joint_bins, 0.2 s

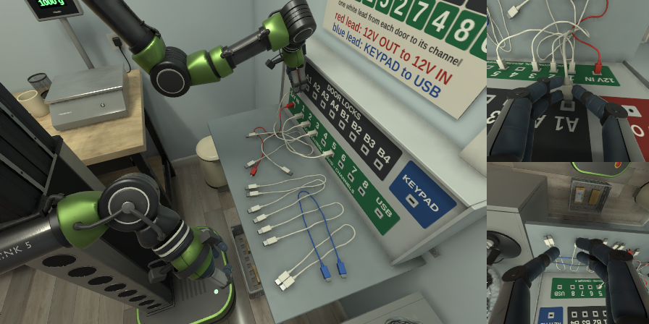R joints -9 -51 140 -42 -71 -77, 249 -261 166, 36 8 -93, -21 98 0, 23, tips 0 -21 146, 12 20 147, -12 20 147. L joints -10 21 91 -38 -101 -91, 626 184 215, 20 -8 -98, 8 99 -7, 10, tips 0 14 145, 12 -14 146, -12 -13 147. Torso joints 822. Base. Camera 267 -428 657, 16 62 -76, 95 -30 -5

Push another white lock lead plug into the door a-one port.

128 128 128 128 128 128 47 128 128 128 128 128 128 128 128 128 126 130 123 122 134 121 0 128 128 128 128 128 128 128 128 128 128 128 128 128
